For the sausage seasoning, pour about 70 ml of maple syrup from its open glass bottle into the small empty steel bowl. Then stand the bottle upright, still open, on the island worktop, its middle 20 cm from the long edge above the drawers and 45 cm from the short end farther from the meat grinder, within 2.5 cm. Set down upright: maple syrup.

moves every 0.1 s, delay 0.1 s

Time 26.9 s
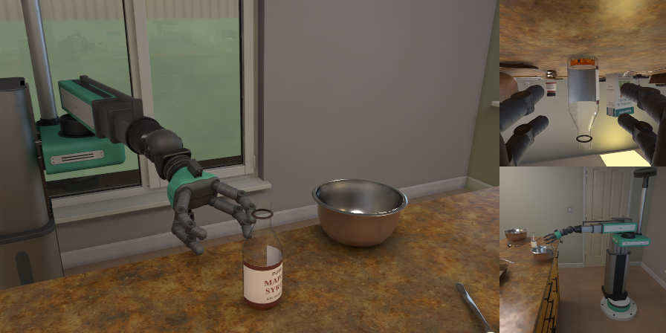C520 R490588409552535422583500556077t519453646i518546646m482546647r482454646e444567478

hold
hold
hold
hold
hold
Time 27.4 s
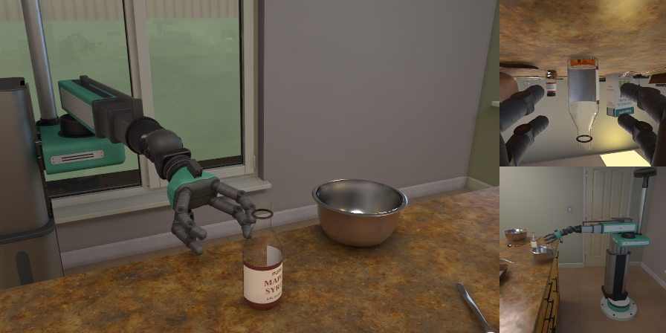C520 R490588409552535422583500556077t519453646i518546646m482546647r482454646e444567478

hold
hold
hold
hold
hold
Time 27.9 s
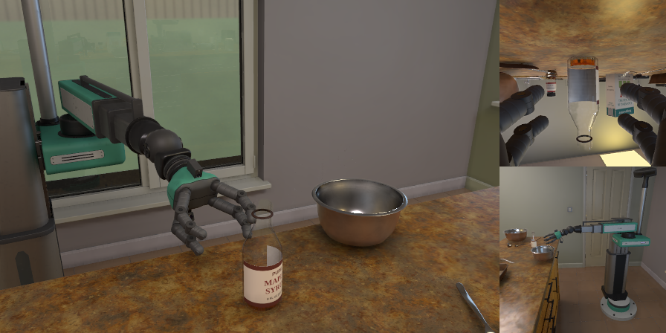C520 R490588409552535422583500556077t519453646i518546646m482546647r482454646e444567478

hold
hold
hold
hold
hold
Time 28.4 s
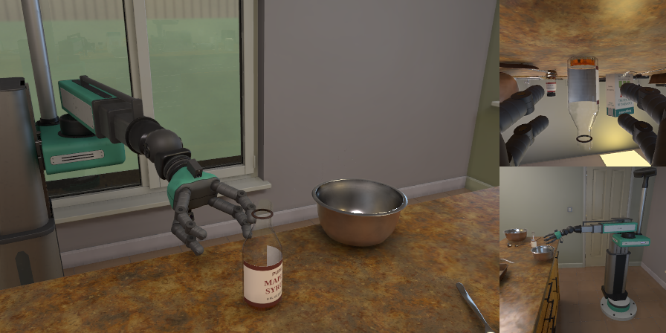C520 R490588409552535422583500556077t519453646i518546646m482546647r482454646e444567478

done
